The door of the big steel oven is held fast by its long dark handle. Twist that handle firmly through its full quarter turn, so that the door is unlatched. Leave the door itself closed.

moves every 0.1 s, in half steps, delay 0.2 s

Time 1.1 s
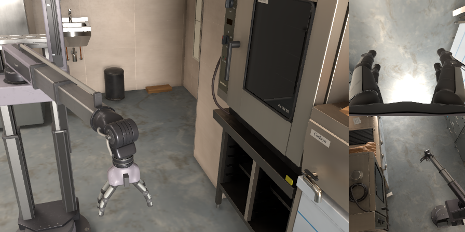C526 R467673447500600500595500530126t518426647i518574647m482574647r482426647e452611467

hold
R504500512498498499500t500506500i500494500m500494500r500506500
R512500534495494496500t500512500i500489500m500489500r500511500
R518500557492490493500i500489500m500489500r500511500
R524498576488488492500t500509499i500489499m500489499r500511499
R532498592487484489500t500506500i500489500m500489500r500511500
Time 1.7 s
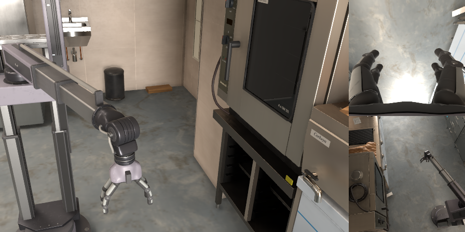C526 R470673453502600497594499534111t518437647i518564647m482564647r482436647e452611474

R538496604486482487500t500506500i500489500m500489500r500511500
R539494607486480487500t500506500i500488500m500488500r500512500
R540492609486480487500t500507500i500489500m500489500r500511500
R541492607486480487500t500507500i500489500m500489500r500511500
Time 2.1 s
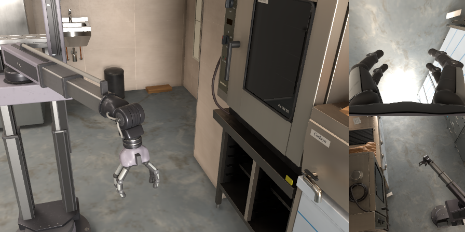C526 R477672473512599488589495546091t518444647i518551647m482551647r482449647e452611498

R541490607486480487500t500508500i500489500m500489500r500512500
R545490609486480487500t500508500i500495500m500495500r500505500
R545488609488480487500t500509500i500495500m500495500r500505500
R544488604488478487500t500509500i500497500m500497500
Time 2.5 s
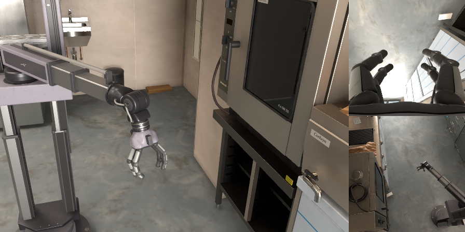C526 R486670496523595480581493559069t518454647i518539647m482539647r482461647e452611524

R543486606489478488500t500499500r500503500
R543486608490478486500t500507499i500484497m500484497r500515497
R543486606490480486500t500503500i500499500m500499500r500501500
R542486604490480486500t500508499i500493499m500493499r500507499
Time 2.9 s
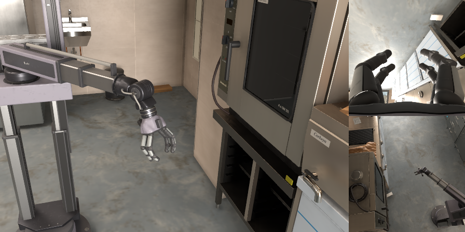C526 R496667518535591476570492571059t518459647i518534646m482534646r482466646e453611545

R543484606490478486500t500501500i500507501m500507501r500493501
R542484606492478487500
R542484604492480487500
R542484604492480487500
